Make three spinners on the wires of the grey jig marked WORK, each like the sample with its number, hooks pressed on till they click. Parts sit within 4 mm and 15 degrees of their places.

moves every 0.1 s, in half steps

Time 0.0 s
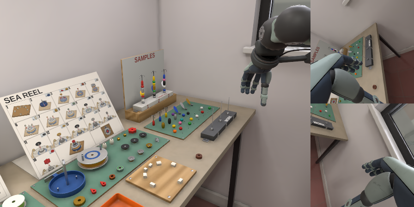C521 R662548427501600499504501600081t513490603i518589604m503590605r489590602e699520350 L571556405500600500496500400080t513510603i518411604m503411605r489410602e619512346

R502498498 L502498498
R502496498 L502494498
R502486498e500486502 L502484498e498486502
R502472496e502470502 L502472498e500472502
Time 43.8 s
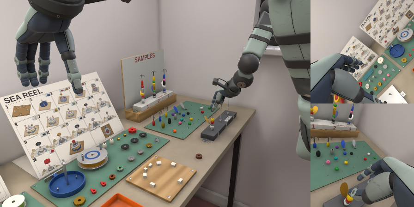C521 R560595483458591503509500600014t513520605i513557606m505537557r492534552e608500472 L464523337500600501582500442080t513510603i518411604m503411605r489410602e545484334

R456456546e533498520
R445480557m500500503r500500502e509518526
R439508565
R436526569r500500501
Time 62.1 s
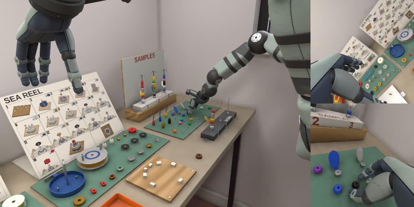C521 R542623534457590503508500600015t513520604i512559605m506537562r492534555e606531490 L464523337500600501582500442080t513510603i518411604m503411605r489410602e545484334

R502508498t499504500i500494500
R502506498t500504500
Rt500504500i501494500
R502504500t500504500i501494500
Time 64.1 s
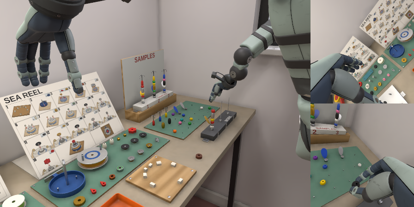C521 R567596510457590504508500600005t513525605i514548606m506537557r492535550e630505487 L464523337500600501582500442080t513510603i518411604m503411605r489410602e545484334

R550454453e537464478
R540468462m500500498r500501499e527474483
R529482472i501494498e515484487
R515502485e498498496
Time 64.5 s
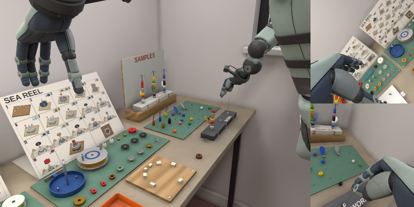C521 R575589501457590504508500600000t514531603i514542604m506537555r492536548e637499484 L464523337500600501582500442080t513510603i518411604m503411605r489410602e545484334

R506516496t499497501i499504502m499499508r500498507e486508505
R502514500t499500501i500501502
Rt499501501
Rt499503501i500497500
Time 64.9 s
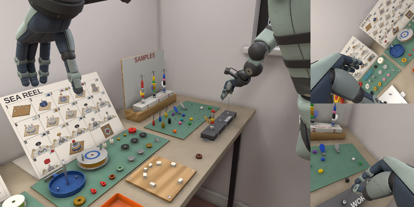C521 R576591501458590503508500600000t513531604i514544606m505536562r492533555e635500484 L464523337500600501582500442080t513510603i518411604m503411605r489410602e545484334

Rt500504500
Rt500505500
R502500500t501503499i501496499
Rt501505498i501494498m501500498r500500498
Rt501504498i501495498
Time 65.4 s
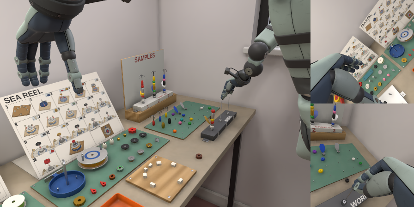C521 R576591501458590503508500600000t513533604i514542605m505536562r492534555e635500484 L464523337500600501582500442080t513510603i518411604m503411605r489410602e545484334

Rt500498499i499503500m500500499r500500499
Rt500491500i499512501m500500501r500500501
Rt500488500i499516500r500500502
hold
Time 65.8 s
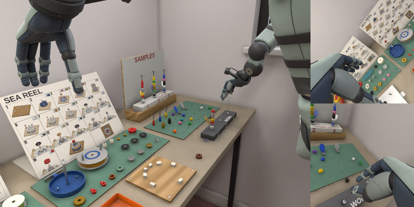C521 R576591501458590503508500600007t513525604i513553605m505536562r492534555e635500484 L464523337500600501582500442080t513510603i518411604m503411605r489410602e545484334

hold
Rt500497500i499503500
hold
R500496502500502500500
R499490512500506498500
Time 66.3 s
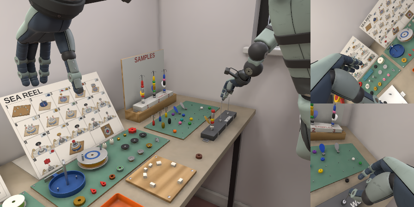C521 R576591501458591504509500600014t513521604i513558605m505536562r492534556e635500484 L464523337500600501582500442080t513510603i518411604m503411605r489410602e545484334

R493492522498512494500
R488510535495520490500
R486526543493526488500
R486536541493530486500
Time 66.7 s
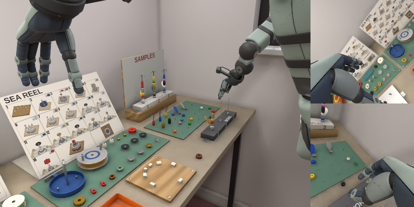C521 R573593508464593506522502597014t513520604i512558605m505536562r492534556e628501483 L464523337500600501582500442080t513510603i518411604m503411605r489410602e545484334

R488540533493532484500
R489540527493534484500
R491540524493534484500
R493544522493532484500
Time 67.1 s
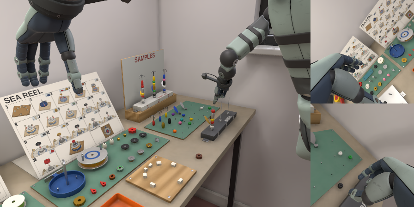C521 R571602515478597508546503589014t513520604i512558605m505536562r492534556e612507482 L464523337500600501582500442080t513510603i518411604m503411605r489410602e545484335

R493548520493532486500
R493554522493532486500
R493560520495530486500
R497562514495522488500
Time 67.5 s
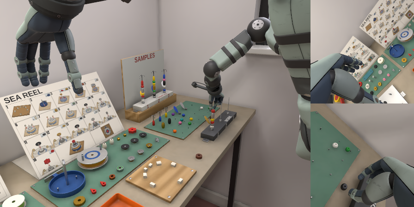C521 R569614520491599507566501575014t513520604i512558605m505536562r492534556e598520481 L464523337500600501582500442080t513510603i518411604m503411605r489410602e545484334

R498558508498514494500
R500544504
R502526502
R504510500
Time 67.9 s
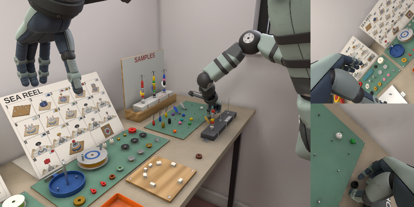C521 R569624521494600506571500571014t513520604i512558605m505536562r492534556e593529480 L464523337500600501582500442080t513510603i518411604m503411605r489410602e545484334

hold
hold
hold
R502504500t500502500i500497500
R502510500t500505500i500495500
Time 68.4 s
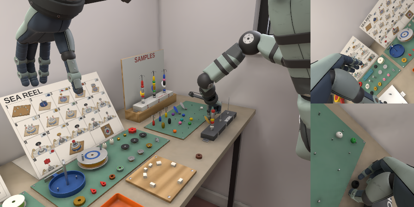C521 R569625521494600506571500571014t513521604i512558605m505536562r492534556e593530480 L464523337500600501582500442080t513510603i518411604m503411605r489410602e545484334

R504508500
Rt500504500i501495500
Rt500504500i501494500
R502502500t500504500
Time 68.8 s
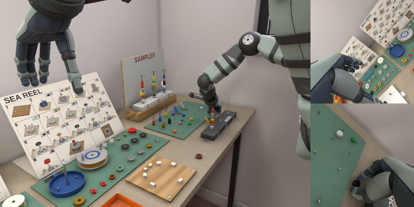C521 R569626521494600507571500571007t513526604i513554606m505536562r492534556e593530480 L464523337500600501582500442080t513510603i518411604m503411605r489410602e545484334

Ri501493500
Rt500501500i500495499
Rt500504499i501493498r500500499
R500500498t500507498i501491497m500500498r500500497
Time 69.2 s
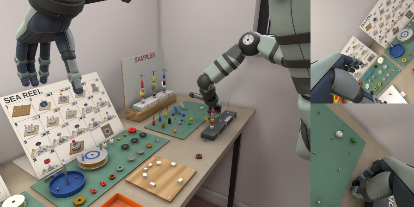C521 R569626521494600507571499571005t513526605i513551606m505536562r492534556e593531480 L464523337500600501582500442080t513510603i518411604m503411605r489410602e545484334

R500486498498498500500m500500497
R502464498498494500500t501509498i501492498
R506444494500484500500m500500497r500500498
R507432490500474500500m500500497r500500498
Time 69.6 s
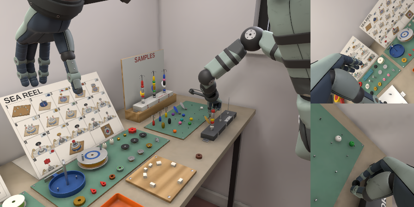C521 R569619520494600506566500575004t513527605i513551606m505536559r492534553e595524480 L463523337500600501582500442080t513510603i518411604m503411605r489410602e545484334

R509432483500468500500t501507498i501491497r500500498
R511438479500464500500
R511444477500464500500m500500498r500501498e548446501
R511448473500464500500
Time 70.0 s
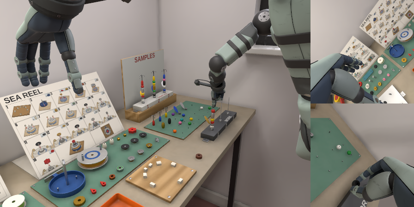C521 R571605516492600504545500589004t513527605i513550606m506536557r492534550e605510480 L464523337500600501582500442080t513510603i518411604m503411605r489410602e545484334

R510448469500464500500
R514448465498464500500i501493498m500501498r500501499
R516448459498466500500
R516450455500468500500
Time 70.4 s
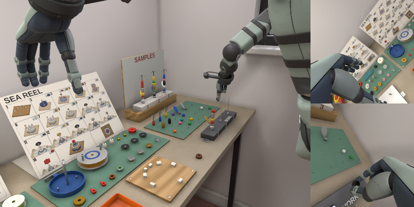C521 R573594508491600502519500598005t513527605i513550606m506537554r492535549e617499478 L464523337500600501582500442080t513510603i518411604m503411605r489410602e545484334

R516462459500478500500
R512478467500490500500
R507500482
R504516494
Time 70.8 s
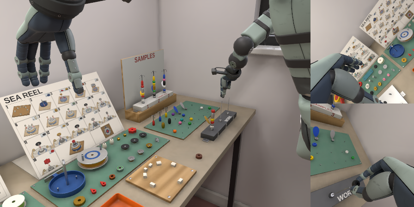C521 R575589501491600501509500600005t513527605i513550606m506538554r492535549e622495476 L464523337500600501582500442080t513510603i518411604m503411605r489410602e545484335

R502516500
hold
hold
hold
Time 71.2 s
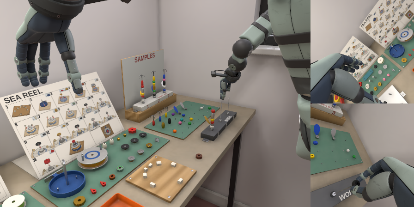C521 R575591501491600501509500600005t513527605i513550606m506538554r492535549e621496476 L464523337500600501582500442080t513510603i518411604m503411605r489410602e545484335

hold
R502502500
R502506502
R502508502
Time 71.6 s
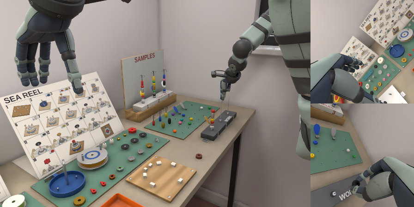C521 R575592501491600501509500600005t513527605i513550606m506538554r492535549e621496476 L464523337500600501582500442080t513510603i518411604m503411605r489410602e545484335

R502508500
R504508500
R504508500
R502512500
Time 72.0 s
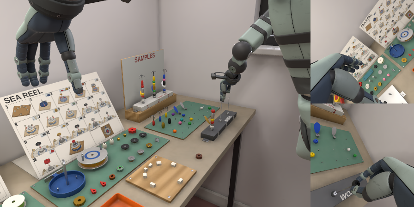C521 R575594501491600501509500600005t513527605i513550606m506538554r492535549e620497477 L464523337500600501582500442080t513510603i518411604m503411605r489410602e545484335

R502516500t501509498r500500499
R502520500
R502526500
R502534500
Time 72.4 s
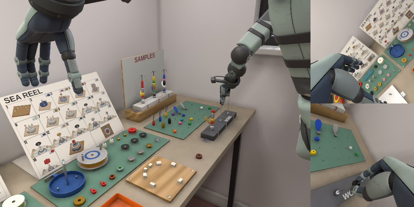C521 R575598501491600501509500600004t513527605i513550606m506538554r492535548e617499478 L464523337500600501582500442080t513510603i518411604m503411605r489410602e545484335

R502540500
R504540500
R502534500
R502524500500498500500e489522511
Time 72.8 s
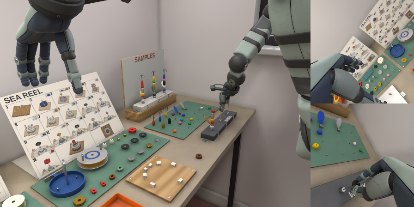C521 R575607501491600501509500600004t513527605i513550606m506538554r492535548e612504480 L464523337500600501582500442080t513510603i518411604m503411605r489410602e545484335

R502516500
R504508500
hold
R502500500
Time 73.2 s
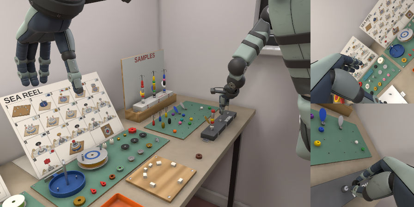C521 R575609501491600501508500600004t513527605i513550606m506538554r492535548e611506481 L464523337500600501582500442080t513510603i518411604m503411605r489410602e545484334

R502500500
Rt501506498i501494498
R502502500t500502499i500498499
R502502500t500499500i500501500
R502502500
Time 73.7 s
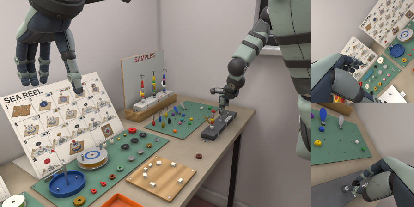C521 R575609501492600501508500600006t512526605i513552606m506538554r492535548e611507481 L464523337500600501582500442080t513510603i518411604m503411605r489410602e545484334

R502498500t500499500i500501500
R502486500t500499500i500501500
R504470500t500497500i499503500
R504448500500502502500t500494500i499506500m500500502r500499502
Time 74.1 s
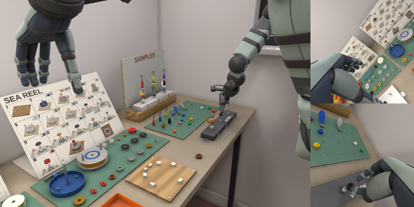C521 R575605501491600501508500600009t512524605i513554606m506537554r492535548e613505480 L464523337500600501582500442080t513510603i518411604m503411605r489410602e545484334

R500432502i499506500m500501503r500499504
R490432509500502504500t500497500m500500504r500498505
R477442519500502508500i500502500m500500504r500499505
R460466534503504510500m500498504r500500504
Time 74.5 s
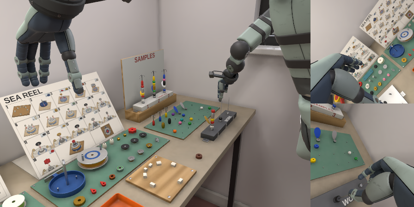C521 R571592504487599502510500599016t512520605i512559606m506537558r492533553e620497477 L464523337500600501582500442080t513510603i518411604m503411605r489410602e545484334

R444492545503506512500i501500499m500499503
R433518554503508514500m500499503
R427536558503508518500
R429548558503508520500
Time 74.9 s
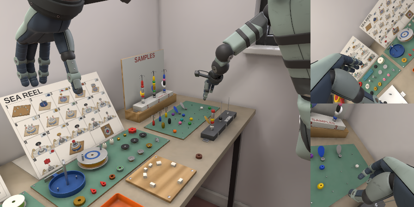C521 R556597516477597504516500599015t512520605i513559605m506536562r492534555e612504479 L463523337500600501582500442080t513510603i518411604m503411605r489410602e545484334

R431554556505510520500
R433558554505510520500
R435562549503508520500
R438562547503506518500
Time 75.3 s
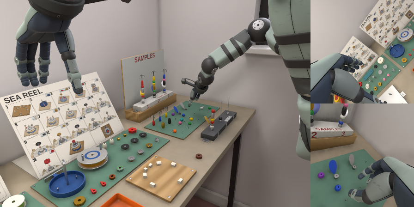C521 R540610528464593508523500597015t512520605i513559605m506536562r492534555e601519482 L464523337500600501582500442080t513510603i518411604m503411605r489410602e545484334

R444558545503504514500
R456552536502504508500
R469546526502502506500
R483536511
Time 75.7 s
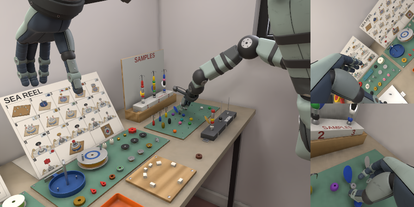C521 R531621535459591510525500597015t512520605i513559605m506536562r492534555e593534481 L464523337500600501582500442080t513510603i518411604m503411605r489410602e545484334

R498526504
R502514500
hold
hold
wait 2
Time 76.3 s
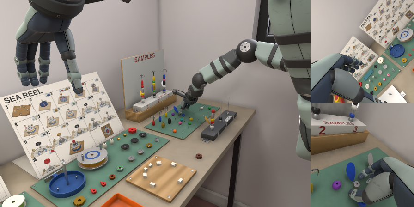C521 R531624535459591510525500597015t512520605i513559605m506536562r492534555e592537481 L464523337500600501582500442080t513510603i518411604m503411605r489410602e545484334

hold
R504498500
R504496500
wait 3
R502504500t501505499i500498500
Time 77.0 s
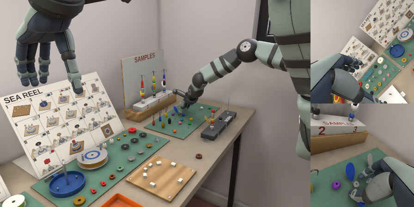C521 R531623535459591510525500597015t512520605i513559605m506536562r492534555e592537481 L464523337500600501582500442080t513510603i518411604m503411605r489410602e545484334

R502510500t501506499i500496500
Rt500506500
R504502500i500496500
Rt500503500i500496500
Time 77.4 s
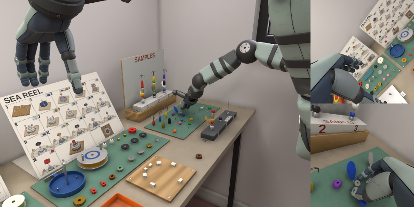C521 R531624535459591511525500597008t513525605i513555605m506536562r492534555e592538481 L464523337500600501582500442080t513510603i518411604m503411605r489410602e545484334

Rt499505500i500496500
Ri500496500
Rt499505500i500496500
Rt499506499i500496500
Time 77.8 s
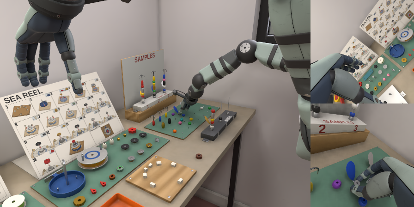C521 R531624535459591510525500597003t514528605i513551605m506536562r492534555e592538481 L464523337500600501582500442080t513510603i518411604m503411605r489410602e545484334

Rt499506499i500501500
Rt499504499i500497499
R504500500t499508497i501492497m500500499r500500499
R504490500t500510496i502488496m500500497r500500497
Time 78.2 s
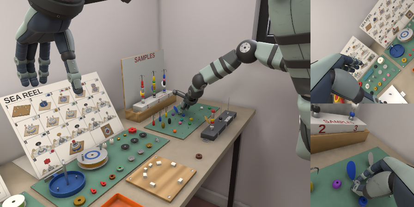C521 R531624535459591510525500597001t514530605i513551605m506536562r492534555e592538481 L464523337500600501582500442080t513510603i518411604m503411605r489410602e545484334

R502480500t500508497i502490497
R502468500t500505498i501494498m500500497
R504464500t500504499i501496499m500500497r500500498
R510454495
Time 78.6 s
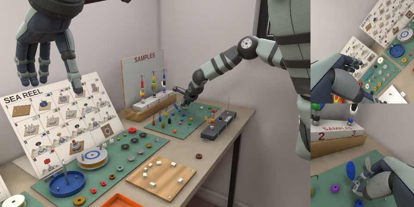C521 R531619535459591511525500597001t513530604i513550605m506536558r492534552e593533481 L464523337500600501582500442080t513510603i518411604m503411605r489410602e545484334

R517444489500498500500m500501498r500501498
R537438476500496500500
R556438459500494500500e559430517
R571442450500492500500t501506499i500495499e571430516
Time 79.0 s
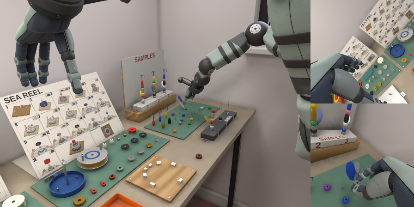C521 R538606530459591510522500597002t513530605i514551605m506537556r492535550e602520483 L463523337500600501582500442080t513510603i518411604m503411605r489410602e545484334

R579448446500490500500t501507498i500494498
R581454442498490500500i501493498r500500499
R581458440498490498500t501508497i501491497m500500499
R583462440500490498500t501509497m500500498r500501498
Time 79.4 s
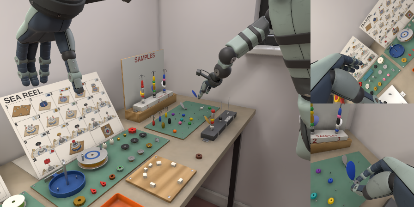C521 R555596517458591506515500599001t513530605i513550605m506537556r492535549e618506484 L464523337500600501582500442080t513510603i518411604m503411605r489410602e545484334

R583464442500490500500t501510497i501490497
R577470446500492500500m500500498r500501498
R566476453498494500500
R552486463m500501498
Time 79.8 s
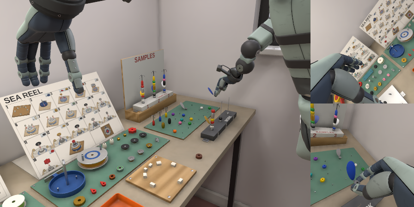C521 R571589505457590504508500600001t514530605i513550605m506537554r492536547e634498482 L464523337500600501582500442080t513510603i518411604m503411605r489410602e545484334

R539496472
R521510485500500498500t501508497i502491497
R508518496t501505498i501494498m500500501e489512511
R502514498t501504499i501495499m500499502r500499501
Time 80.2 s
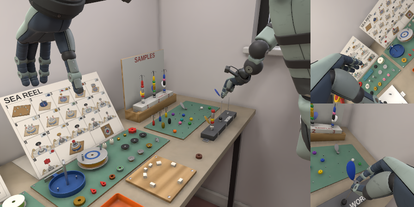C521 R576590501458591503508500600002t514530604i513550605m506538553r492536547e635498482 L464523337500600501582500442080t513510603i518411604m503411605r489410602e545484334

R502506500m500499503r500499502
Rt500505499r500499503
Rm499500502
hold
